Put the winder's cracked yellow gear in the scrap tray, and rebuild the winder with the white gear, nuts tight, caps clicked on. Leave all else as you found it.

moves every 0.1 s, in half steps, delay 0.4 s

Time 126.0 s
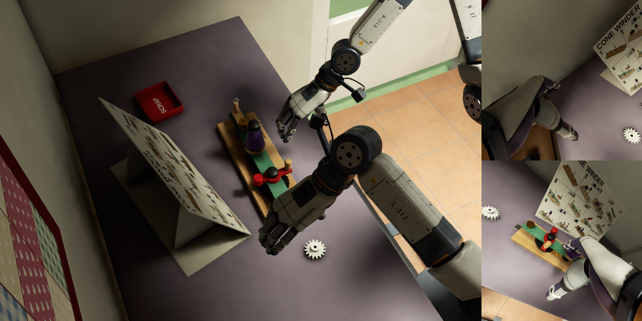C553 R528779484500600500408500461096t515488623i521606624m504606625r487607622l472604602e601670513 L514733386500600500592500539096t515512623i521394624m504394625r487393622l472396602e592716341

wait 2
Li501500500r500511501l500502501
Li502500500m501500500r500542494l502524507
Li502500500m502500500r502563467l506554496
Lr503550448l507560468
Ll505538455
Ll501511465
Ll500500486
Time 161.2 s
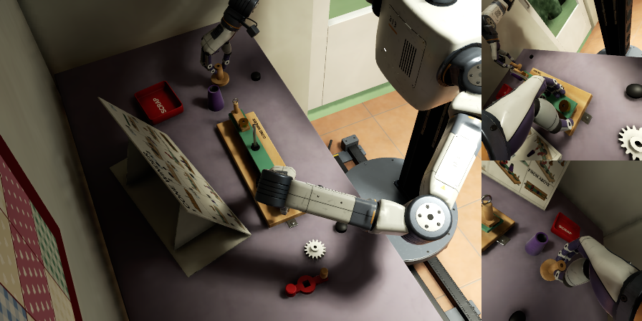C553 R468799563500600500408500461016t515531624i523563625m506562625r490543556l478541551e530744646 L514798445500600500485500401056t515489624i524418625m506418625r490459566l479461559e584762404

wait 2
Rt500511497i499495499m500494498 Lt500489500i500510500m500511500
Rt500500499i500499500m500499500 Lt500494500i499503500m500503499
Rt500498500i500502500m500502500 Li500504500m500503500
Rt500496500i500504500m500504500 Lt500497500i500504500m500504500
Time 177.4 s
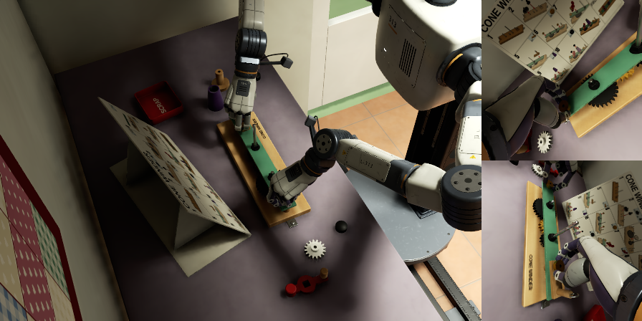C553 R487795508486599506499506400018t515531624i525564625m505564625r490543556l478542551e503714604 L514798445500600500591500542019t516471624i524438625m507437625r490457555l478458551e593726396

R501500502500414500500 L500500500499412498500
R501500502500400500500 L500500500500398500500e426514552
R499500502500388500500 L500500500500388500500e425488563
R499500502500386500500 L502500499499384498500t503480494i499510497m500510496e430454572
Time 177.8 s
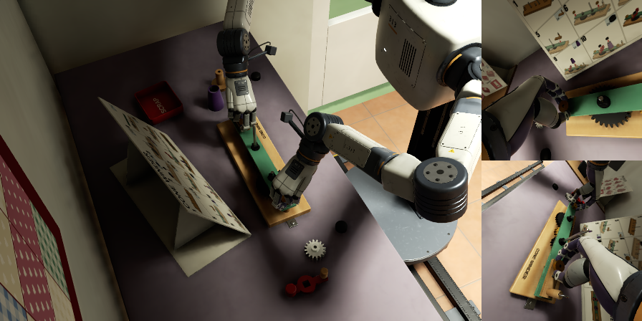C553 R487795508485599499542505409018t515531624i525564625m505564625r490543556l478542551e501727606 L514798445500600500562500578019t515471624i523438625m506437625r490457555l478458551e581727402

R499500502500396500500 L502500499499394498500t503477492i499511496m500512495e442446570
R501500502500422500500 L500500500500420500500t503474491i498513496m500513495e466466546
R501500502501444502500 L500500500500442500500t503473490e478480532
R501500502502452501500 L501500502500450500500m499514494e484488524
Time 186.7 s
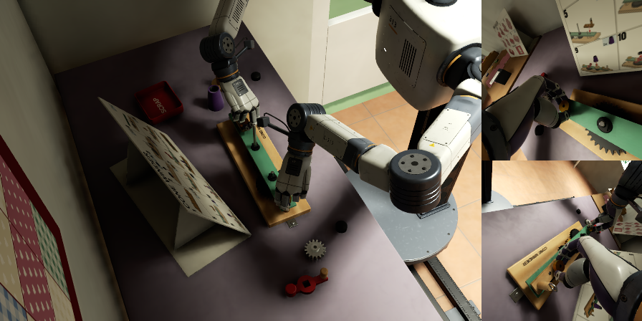C553 R487795508488599491582505444018t513531624i523565625m507563625r490544556l478542551e498732598 L514798445499600500513500599019t515471624i524437625m507438625r490457556l478458551e570727410

R501500502501448502500 L500500500500446500500e484488524
R499500502501450502500 L499500502500450500500e482478531
R499500502502452501500 L499502504502452499500e477428563
R499500502502454501500 L501502502502452499500e475402591
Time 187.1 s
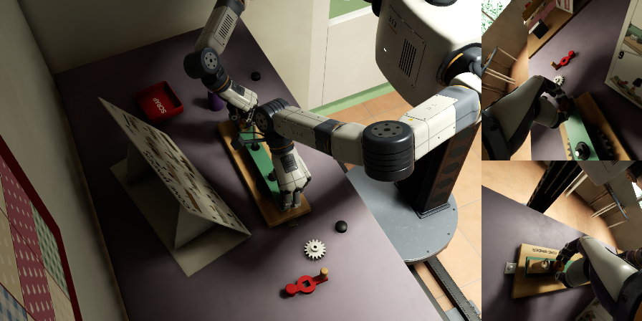C553 R487795508495599485600505501019t514530624i523564625m507562625r490544556l478542551e496734584 L514798445500600500452500587019t514471624i524437625m507438625r490457556l478458551e561719421

R499500504501462502500 L498500501502460501500e481428581
R499500502501480502500 L498500499502476501500
L498500499
hold
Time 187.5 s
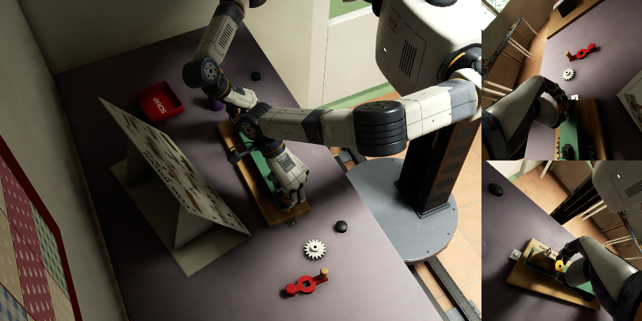C553 R487795508501599485593505535019t515530624i523564625m507562625r490544556l478542551e496734575 L514798445500600499424501565018t515471624i524437625m507438625r490457556l478458551e556707433

Lt506472490m499512495
Rt502518495i499492498m499493498 L498500501t504483495i499510497m499507497
Rt500503500i500499500m500499500 L498500501500502500500t500497500i500502500m500501500
Rt500498500i500502500m500502500 Lt500502500i500498500m501498500
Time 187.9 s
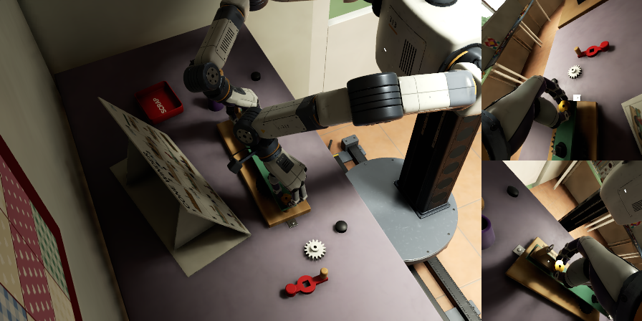C553 R487795508502599485590505544019t515530624i523564625m507562625r490544556l478542551e496734573 L514798445500600500418500557018t515471624i524437625m507438625r490457556l478458551e555703438

R499500502501504502500t500497500i500504500m501504500 L498500501500504500500t500504500i499496500m501496500
R499502502501508502500t500493499i500508500m500508500r500499501l500499501 L498502501500508500500t500507499i499492499m500492499r500501501l500501501e502504493
R498500501500516500500t501493499i500506500m500508500r500499502l500500503 L498500501500518500500t500506500m500491500r500503503l500500503e505508484
R500500500500532500500t501496500i500502500m500505500r500498506l500499504 L500500500500532500500t500503500i500496500r500502506l501502505e509512474
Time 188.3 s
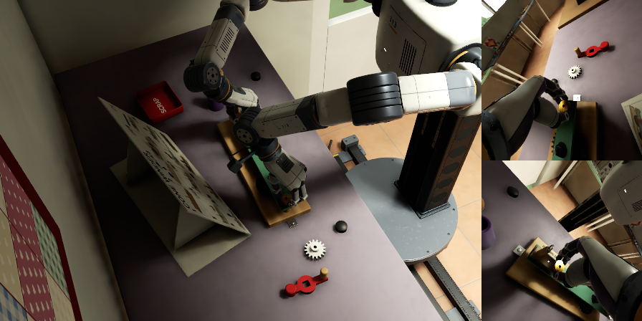C553 R487795508502599485590505543023t514527625i524566625m506564625r490544556l478542551e496734574 L514798445500600500418500558023t515473624i524435626m507436626r490457556l478458551e555703438

R502500499500552500500r500499504l501497504 L502500499500554500500m500498500r500501504l500501503e516514462
R502500501500572500500t500501500r500498506l501498505 L502500501500574500500t500499500m500501500r500500503l501502504e523516451
R502500501500592500500r500499505 L501500502500594500500r500499504e529508451
R502500499500604500500 L500500500500606500500l501501503e539510442
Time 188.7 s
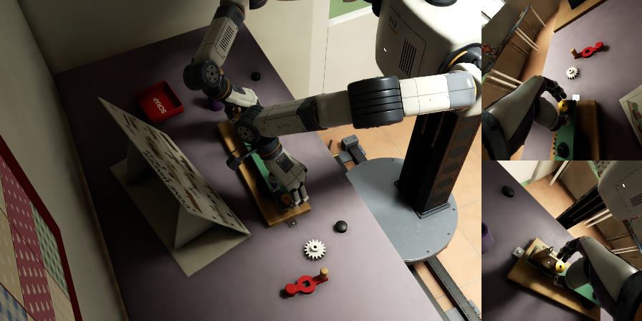C553 R487795508499599485595505532036t515521624i524572625m507572625r490542558l478541554e496734576 L514798445500600500426500568036t515479624i523428625m507427625r490460559l478459554e556705435

R504498499498608501500i500501500l500500502e517486589 L500498500500610500500r500500502e549514433
R503498497498610501500r500500501 L500500500500610500500r500500502l500500501
R503498497498606501500e522470571 L500500500501608502500e566510430
R501500498498600501500e520454552 L502500499501602502500r500500501
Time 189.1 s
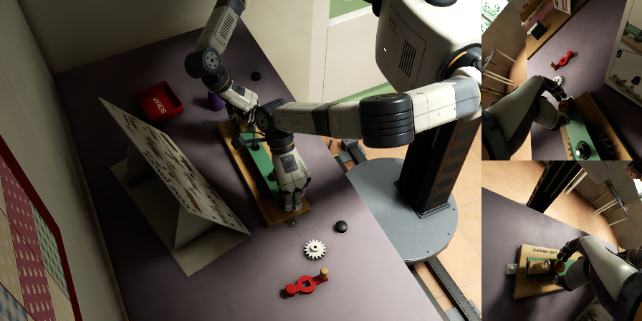C553 R487796508491599489595506471035t515522624i524571625m507572625r490540565l478539558e497734591 L514798445500600500482500598035t515478624i523428626m507428625r490459564l479461558e562707424

R501498498498586501500e517442528 L502500499501588502500e572528434
R501498498498574501500 L501502498500576500500
R499500498498568501500e511440497 L499502496500570500500e565528451
R499500498500566500500e507452489 L499500498500566500500e564532456
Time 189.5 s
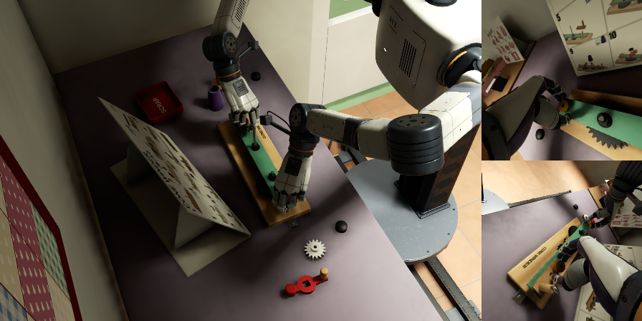C553 R487795508485599500541506409035t515522624i524572625m507572625r490540566l478539560e501727605 L514798445500600500563500578035t515478624i523428626m507428625r490460566l479461559e575709410

R502500499500564500500e502480493 L499502498501564502500
R501500498500562500500 L499502498501564502500
R498500499500564500500 L499500498500564500500
R497500497500564500500 L499500498501564498500
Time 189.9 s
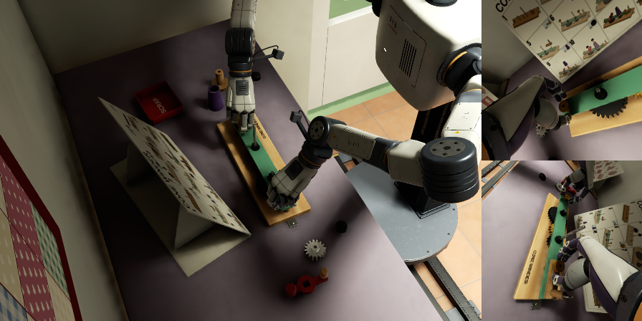C553 R487795508486599506499505400035t515522624i524572625m507572625r490540566l478539560e503716605 L514798445501600499591500542035t515478624i523428626m507428625r490460566l479461559e589715400

R497500497498566501500 L501502498502566499500
R498498499498564501500e491500463 L501502498502564499500
R499500498500558500500 L499500498500560500500
R498500499500552500500 L498498499501554502500e505518494
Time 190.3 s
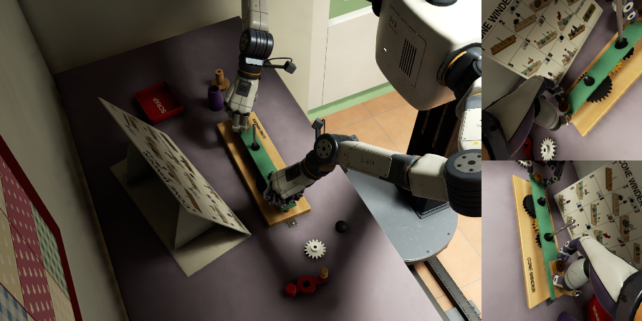C553 R487795508491599511451505413035t515522624i524572625m507572625r490540566l478539560e502716602 L514798445501600500600499491035t515478624i523428626m507428625r490460566l479461559e598716396

R498500501502552499500 L498500501500552500500e513554481
R500500500502552499500 L499502498500554500500e507570483
R499500498502560499500 L499500498500564500500e498582488
R499502498500572500500 L500500500500574500500e486588496
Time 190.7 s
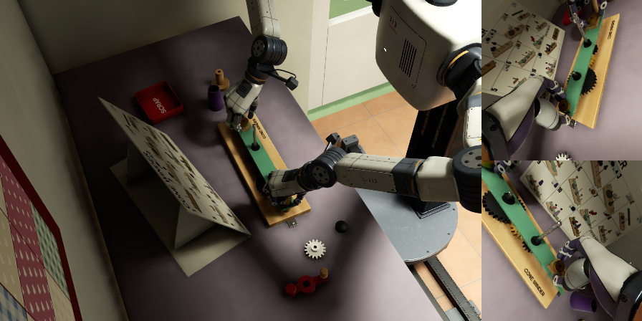C553 R487795508496599513420505441035t515522624i524572625m507572625r490540566l478539560e500716595 L514798445500600500587500451035t515478624i523428626m507428625r490460566l479461559e599715396

R498500499500580500500e494502433 L500500500500584500500
R498500501502592499500 L500502500500598500500
R496498501502598499500e494504454 L498498501500602500500e430534530
R498504501502582499500 L501502502502586499500
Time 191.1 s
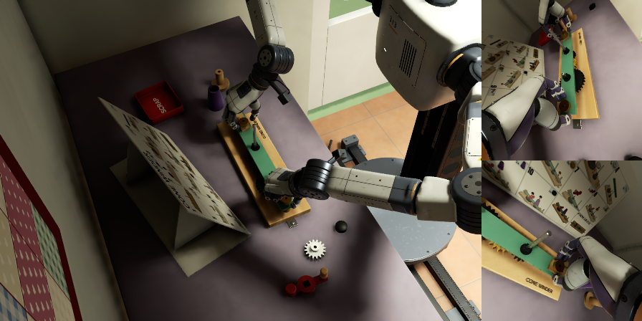C553 R487796508503599514401505484035t515522624i524572625m507572625r490540566l478539560e498716584 L514798445500600499555499416035t515478624i523428626m507428625r490460566l479461559e599731393

R498500499502558501500 L498500501500560500500
R502500499502530499500 L500500500498532501500
R502500501500510500500
hold
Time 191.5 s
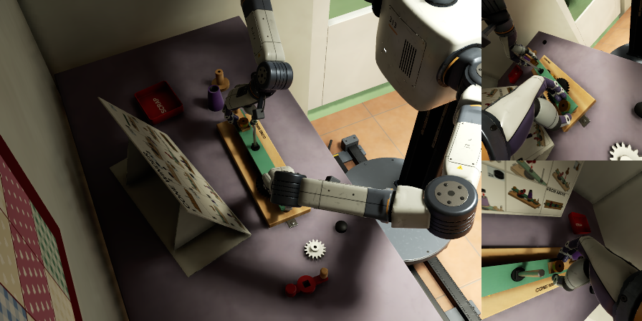C553 R487795508510599510408506539035t515522624i524572625m507572625r490540566l478539560e498718571 L514798445500600501498501400035t515478624i523428626m507428625r490460566l479461559e587739398

hold
hold
hold
R499500498 L499500498
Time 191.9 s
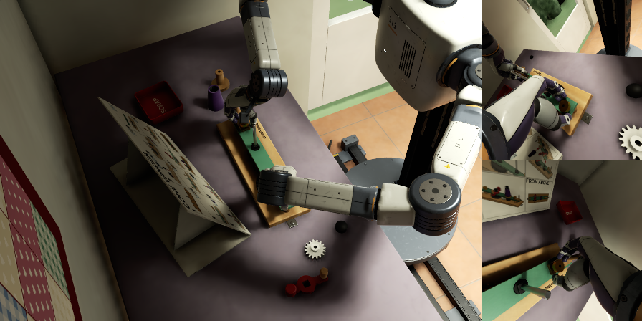C553 R487795508511599509415505552035t515522624i524572625m507572625r490540566l478539560e498720569 L514798445500600500484500401035t515478624i523428626m507428625r490460566l479461559e583739400

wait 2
Rt500501500m500499500 Li500502500m500501500
Rt500504500i500496500m500495500 Lt500496500i500505500m500505500
Li500505500
Rt500504500i500496500m500495500 Lt500496500i500506500m500505500
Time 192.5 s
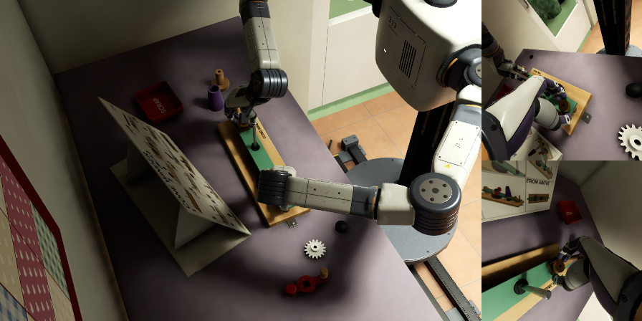C553 R487795508511599509414505551035t515522624i524572625m507572625r490540566l478539560e498720568 L514798444500600500484500401035t515478624i523428626m507428625r490460566l479461559e583739400

Rt500504500i500496500m500495500 Lt500496500i500506500m500505500
Ri500496500m500495500 Li500501500m500501500
R500500500500498500500t500501500i500496500m500497500 L500502500500498500500t500496500
R500500500500494500500t500499500i500496500m499500499 L499502498500494500500t500501500i500503499m500502499
R500500500500490500500t500510498i499497499m499495498r500500499l501500499 L501500498500488500500t501491498i499509498m499508498r500500499l500500499
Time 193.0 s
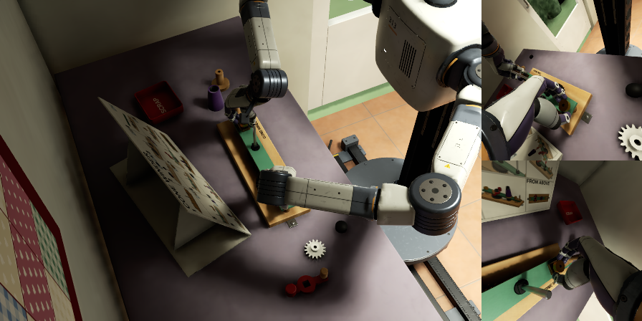C553 R487795508511599509414505551026t515526624i524568625m507566625r490540566l478539560e498720569 L514798444500600500484500401026t515474624i524434626m507433626r490460566l479461559e583739400

R502500499500476500500t501521494i499492497m499490496r500500497l501500497e500490508 L502500499500476500500t502481494i498514496m499512495r500500497l501500498
R501500498500458500500t502522493i499492497m500490496 L499500498500456500500t503473490i498516495m499515494l501499497
R501500498500428500500t501519494i499491497m500491497r500500497l501500497 L499500498500424500500r500500497e558484472
R501500498500404500500t501519494i499490497m500490496r500500497l501500497e502484568 L499500498500400500500r500500497l501500497
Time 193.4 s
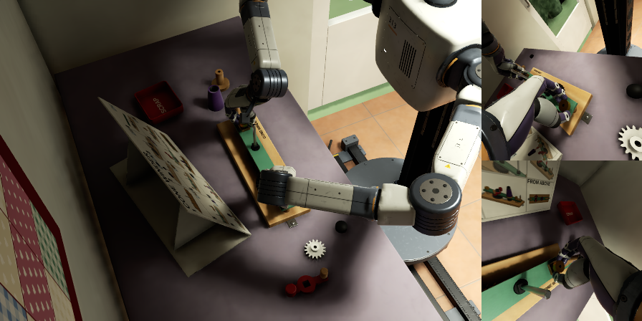C553 R487795508511599510412505548022t515527624i524564625m506564625r490540566l479539560e498719569 L514798445500600500489500401022t515472624i524436626m507434626r490460566l478461559e584739399

R502500499500404500500t502522493i498489497m500489496 L499498498501402502500i497515495r500500497l500500498
R502500499498416501500t502525491i498488496m499488495r500500497l500500498 L499500498501414502500r500500497l500500498e548458485
R501500498498426499500t502527490i498486496m499487495l500500498e507496565 L499500498501422502500r500499497l500500498
R502500499499432498500r499501497l500500498 L499498498501428502500e524464495
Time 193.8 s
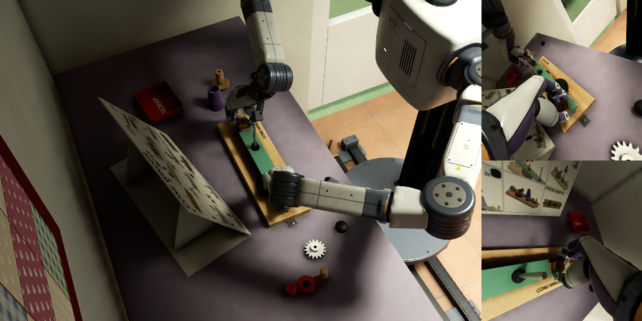C553 R487795508507599514401505512019t516529624i524564625m506563625r490540562l479539556e498716578 L514798445501600499528499404018t514470624i525437625m506436625r490460562l479460556e595736395

R502500499500436500500l500501498 L499500498500432500500r500499498l500499498e512472498
R504500499500438500500 L500500500500436500500e497472505
R502500499500436500500 L500500500500434500500t503481494i496512496m500510496r500499498
R502500501499432498500r500501499l500501499e512492540 L500500500500428500500l500499499
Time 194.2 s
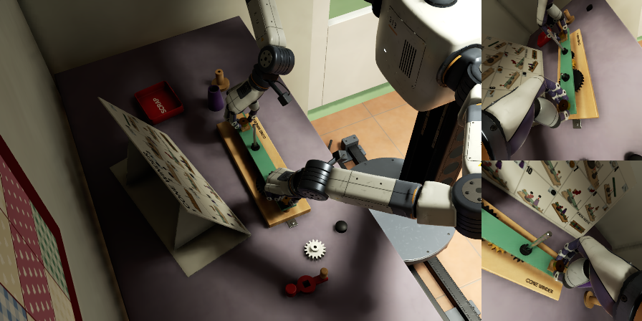C553 R487795508497599515415505448019t516530624i524564625m505562625r490540559l479539553e499715591 L514798445500600499582499443018t514470624i526437626m506437625r490459558l479461553e603728392

R504500501499426498500e513480529 L499500498500422500500t504477492i496514495m500511495
R504502501500426500500 L499500498501422502500t504474490i497516494m500513494r499499499l500499499
R502500501500430500500i498486495r500501499l500501499 L499500498501428502500m500512495
R502500501499434498500e500530521 L499500498500432500500
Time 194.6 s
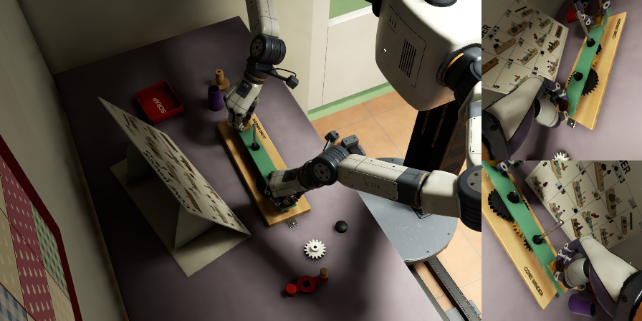C553 R487795508491599512448505415019t515530624i524564625m506562625r490541557l479540552e501715601 L514798445501600500599499488018t514470624i525437626m506437625r490458556l478459551e601725393

R502500501499436498500 L500500500500434500500t503477492i496514495m499510496
R502500501500432500500 L500498500500430500500t504474490i496515494m499512495e440498529
R502500501500426500500 L499500498500426500500
R501500502500424500500 L499500498499422498500
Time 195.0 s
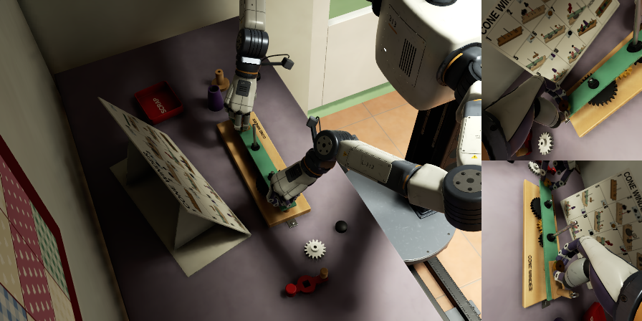C553 R487795508486599507490505401019t515530624i524564625m505562625r490542556l478542551e503715605 L514798445500600500594500534018t515470624i525438625m506437625r490457556l478458551e593727396

R501500504500414500500 L499500498499410498500i497515495e430508544
R501500502502400499500 L499500498499396498500e425510554
R499500502502388499500 L500500500499386498500e422480568
R499500502500384500500 L500500500499382498500e430448573
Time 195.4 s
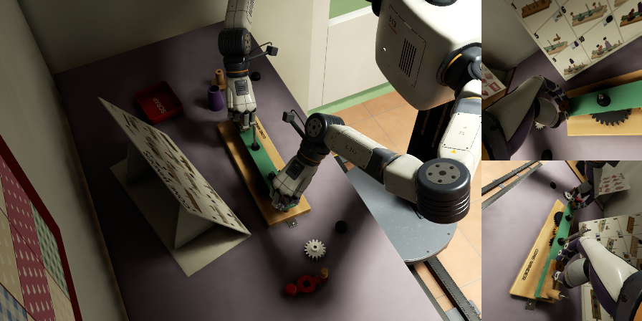C553 R487795508485599498545505411019t515529624i524564625m505562625r490542556l478542550e501726605 L514798445500600500560500580018t515471624i524438625m506438625r490457556l478458551e580728402

R499500502500396500500 L500500500500394500500e448448564
R499500502500416500500 L500500500500412500500e466462548
R499500502501428502500 L500500500500426500500e474474539
R498500501501434502500 L501502502501434498500e474442558
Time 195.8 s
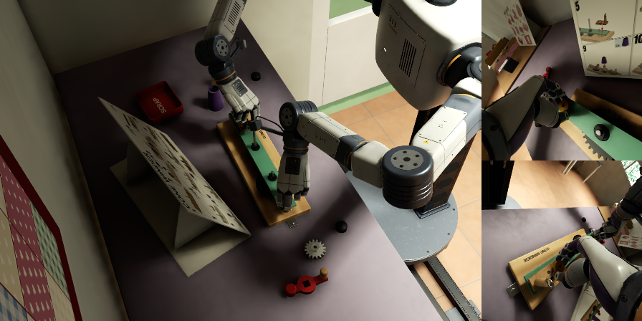C553 R487795508490599490590505458018t515529624i524564625m506562625r490542556l478542550e497733592 L514798445500600500496500600018t515471624i524438625m505438625r490457556l478458551e565724415

R498500501502444501500 L501500502501442498500e474406585
R499500502502454501500 L500500500500450500500e477412591
R499500502501472502500 L499500498501470502500e490452555
L499498498t502480493i497513495m501507497
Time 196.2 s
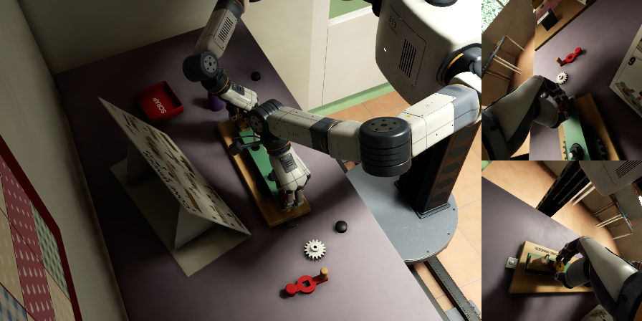C553 R487795508498599484598505518018t515529624i524564625m506562625r490542556l478542550e496734578 L514798445500600499438501579018t515470624i524438625m505438625r490457556l478458551e558715426

L499500498502498499500t502481494i497512496
Rt501527489m500489495r500501500 Lt503478493i497513496m500508497
L500500500500500500500t504475491i498514495m500510496
Lt504473489i497515494m500511495
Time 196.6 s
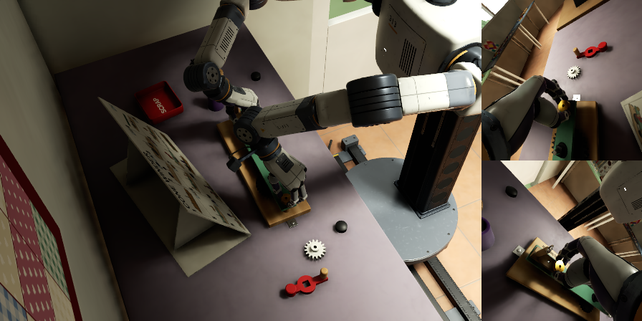C553 R487795508501599485590505544018t515529624i524564625m506562625r490542556l478542550e496733573 L514798445500600500418500557018t515471624i524438626m506437625r490457556l478458551e555703438

R500500500t501522492i498489496m500491496 Lt503481494i498511496m500508497
Rt501509498i499496499m500496499 Lt501493498i499504499m500503499
R500500500500502500500t500499500i500501500m500501500 Lt500501500i500499500m500499500
Rt500497500i500503500m500503500 L500500500500502500500t500503500i499497500m500497500
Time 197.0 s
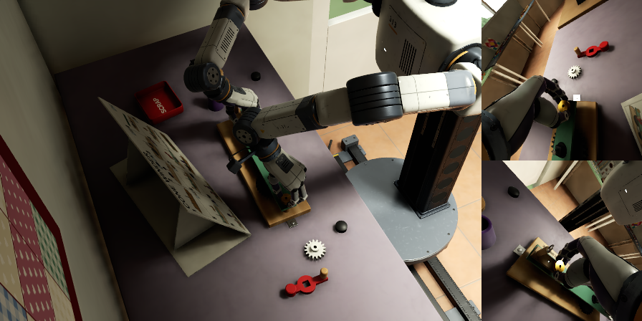C553 R487795508501599485590505544019t514529624i524563625m506562625r490543556l478542550e496733573 L514798445500600500418500557018t514471624i524438626m506437625r490457556l478458551e555703438

R500500500500506500500t500496500i500505500m500505500 L500500500500504500500t500504500i499495500m500495500
R500500500500514500500t500494500i500508500m500509500r500500503l500499501 L498500501500512500500t500507500i499491500m500492500r500501502l500501501e504506486
R501500502500526500500i500505500r500498506l501498505 L500500500500522500500t501505500i500493500m500494500r500502506l501502505e507514475
R501500502500546500500t500498500m500504500r500499504l500498504 L502500499500538500500t501502500i500497500r500501505l501501504e512518465
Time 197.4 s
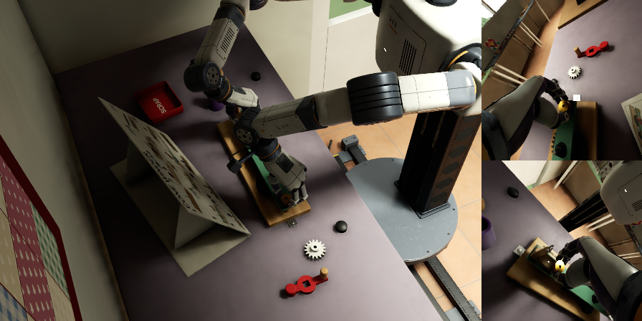C553 R487795508501599485590505544023t515527624i524565625m506564625r490543556l478542550e496733573 L514798445500600500418500558023t514473624i524436626m506435625r490457556l478458551e555703438

R502500499500566500500r500498505l501499506 L500500500500556500500r500501503l501501506e516522457
R502500499500590500500r500499505 L500500500500578500500r500500502e523510458
R504500499500610500500r500498503l501500504 L500500500500594500500r500500502l500501504e529502458
R504498501498620501500r500500502l500500502e518486599 L501500502500602500500r500500502l500500502e538510445
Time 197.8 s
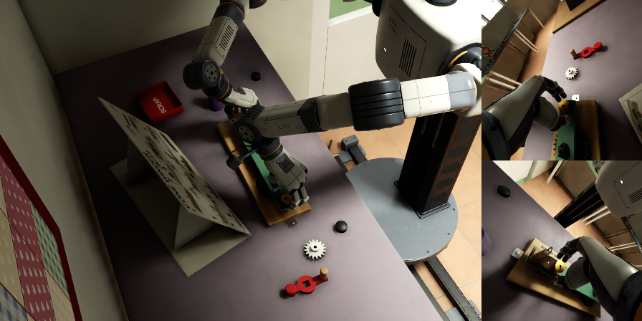C553 R487795508498599486598505519036t514522624i523572625m506572626r490542561l478540555e496734578 L514798445500600500432500574036t515478624i523428626m506428625r490459561l478460555e557706433

R502498499498620501500r500500501 L501498502500602500500m501501500r500500502e545516436
R501498498498610501500m501499500 L500500500501592502500r500500502
R503498495498596501500e520458551 L501500498501580502500r500500502
R501498498498586501500e516440526 L502500499500572500500e548510452
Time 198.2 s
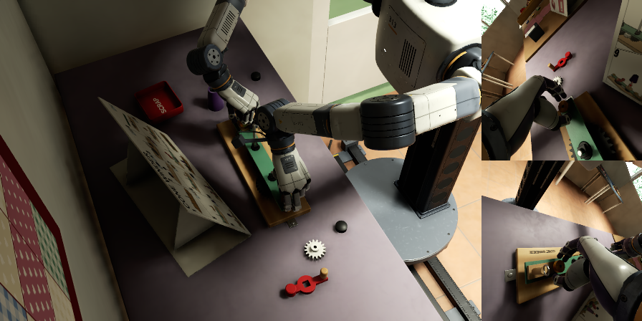C553 R487795508489599491588506453035t514522624i523572625m506572626r490540565l479539559e497732595 L514798445501600500485500599035t515478624i523428626m506428625r490459563l478461559e563708423

R502498499498574501500 L500500500498562501500
R501500498498566501500 L499502498501554502500
R501500498498562501500 L500500500501552502500e548522458
R501500498500562500500e503472489 L502500499500552500500
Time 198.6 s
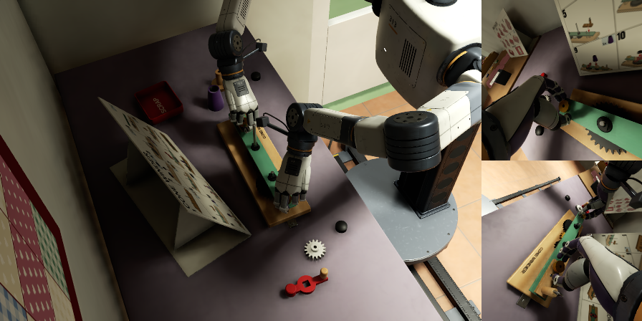C553 R487795508485599501535506406035t514522624i523572625m507571625r490540566l479539559e501723605 L514798445501600500545500589035t515478624i523428626m507429625r490459565l478461559e573709412

R501500498500564500500 L501502498500554500500
R498500499500568500500 L499500498500556500500e552516465
R498500499500570500500 L500500500500558500500e557532462
R497500497500580500500 L500500500502566499500
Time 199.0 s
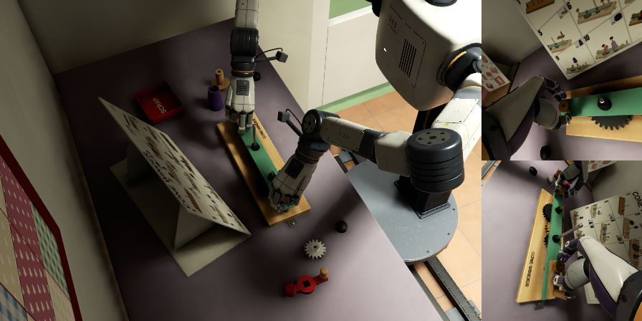C553 R487795508487599507489505401035t514522624i523572625m507571625r490540566l479539559e503714604 L514798445500600500576500565035t515478624i523428626m507429625r490459566l478461559e582713404

R496500495500594500500 L499500498502578499500
R497500497500596500500e484498427 L501502498502582499500e544488487
R498500499501584502500 L499500498501570502500
R498500501501570502500 L499498498501558502500
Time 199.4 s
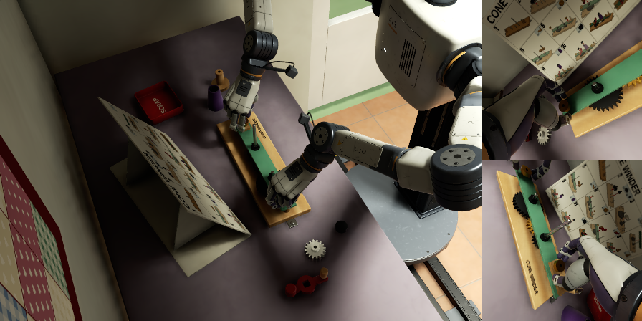C553 R487795508493599513435505425035t514522624i523572625m507571625r490540566l479539559e501714599 L514798445501600500598499519035t515478624i523428626m507429625r490459566l478461559e593717398

R499500502502562499500e495498443 L500500500500552500500
R498500501501562498500 L498498499500552500500e503508497
R499500498502562499500 L498500499500554500500e510548484
R499502498502562499500 L499502498502554499500e513574479
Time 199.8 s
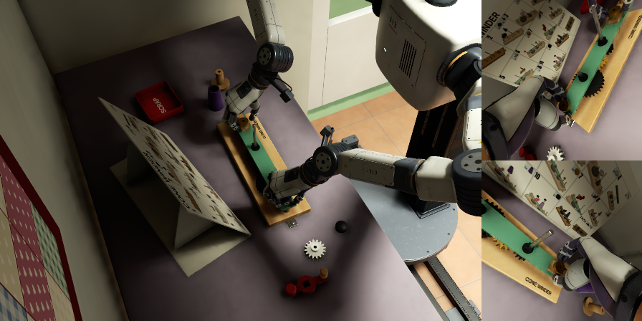C553 R487795508500599514406504467035t514522624i523572625m507571625r490540566l479539559e499715586 L514798444500600500597499475035t515478624i523428626m507429625r490459566l478461559e599714396

R498500499500564500500 L500500500502554499500e504576486
R498500501500562500500 L500500500500554500500e496566493
R499500502502556499500 L501500502500550500500
R501500502502542499500 L500500500501536502500
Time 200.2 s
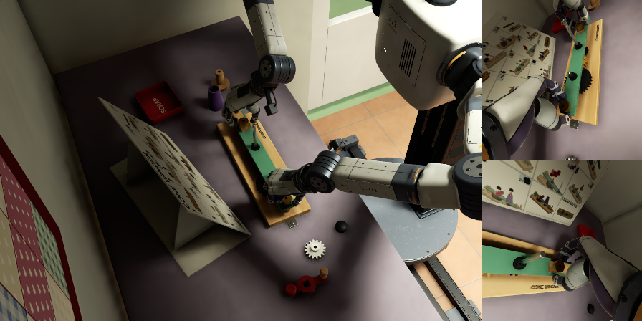C553 R487795508507599513401505512035t514522624i523572625m507571625r490540566l479539559e498715575 L514798444500600500581499441035t515478624i523428626m507429625r490459566l478461559e601722394

R501502502500520500500 L500500500501518502500
R500500500
hold
hold
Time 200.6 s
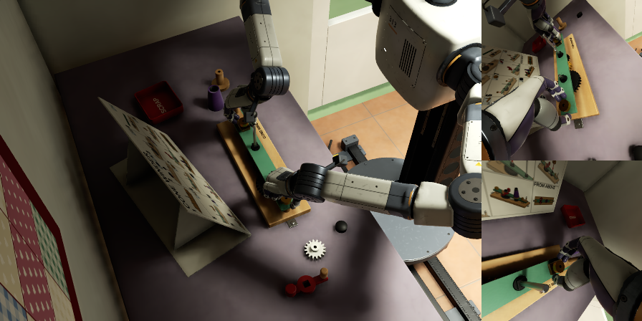C553 R487795508511599510413505550035t514522624i523572625m507571625r490540566l479539559e498717568 L514798445500600500556500417035t515478624i523428626m507429625r490459566l478461559e599732393

Rt501505500i500496500m500495500 L500502500t500496501i500506500m500505500
hold
Ri500496500m500494500 Lt500496500i500506500m500505500
Rt500504500i500496500m500494500 Lt500494500i500506500m500505500
Ri500496500m500494500 Li500502500m500505500
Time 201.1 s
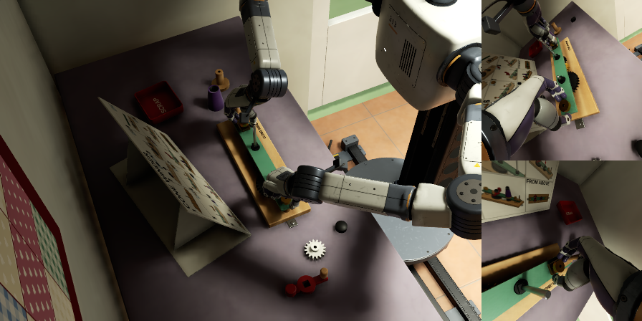C553 R487795508511599509414505551034t514522624i523572625m507571625r490540566l479539559e498718568 L514798444500600500554500416034t515478624i523429626m507429625r490459566l478461559e599732393

R500500500500498500500t500499500i500496500m500499499 L500500500499498498500t500498500m500501500
R502500499500494500500i500496500 L502500499499496498500t501490497i499507498m499504498r500500499l501500499
R502500499500490500500t500502500i500501500m499497499 L502500499500492500500t502479493i499513496m499509496r500500497l501500497
R502500499500476500500t501513498i499496499m499492498r500500499l500500499 L500500500501480502500t503472489i498516494m499514494
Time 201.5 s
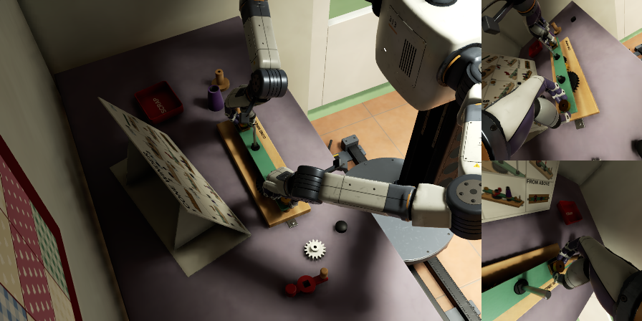C553 R487795508511599509414505551023t515527624i523566625m507565626r490540566l479539559e498718568 L514798445500600500555500416023t515473625i524435626m507435626r490459566l478461559e599732393

R502500499500458500500t501521494i499491497m499488496r500500497l500500497 L500500500500466500500r500500497
R502500499500442500500t501520494i499490497l501500497e502484535 L500498500500450500500t503472490i497516495m499514494r500500497l501500498e516466497
R502500499500432500500t500520493i499489496m500487495r500500497 L499498498500442500500l501499498
R502500499500426500500t500521493r500500497l501501498 L499500498500438500500t503480494i498512497m500511496r500500497l500500498
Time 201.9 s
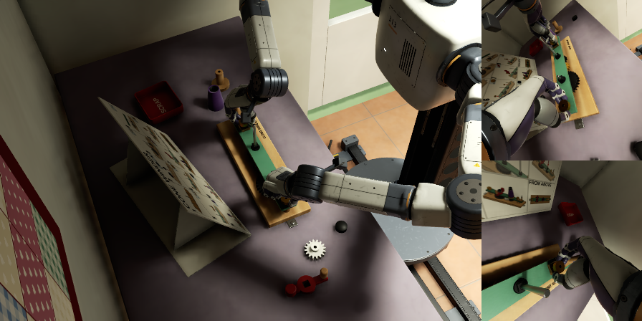C553 R487795508511599510412505546023t515527625i524565625m506564626r490540566l479539559e498717569 L514798445500600500558500419020t515471624i524436626m506436625r490459564l479460558e600731393

R502500499500424500500t500523492i498488496m500486494l500500498e502492562 L500500500500436500500t503481494m500510496l500500498e508500498
R502500499500420500500t501525491i498487496m499485494r500500497l500500498 L500500500500432500500i498512496r500499497l500500498e508532493
R502500499500418500500t501528489m499484493l500500498 L499500498500430500500t503479493i498512496m499511496l500499498e499554496
R502500501499410498500r500501497l500501498e511502578 L499500498498422501500t503476491i498513495m499513495r500499498l500499498
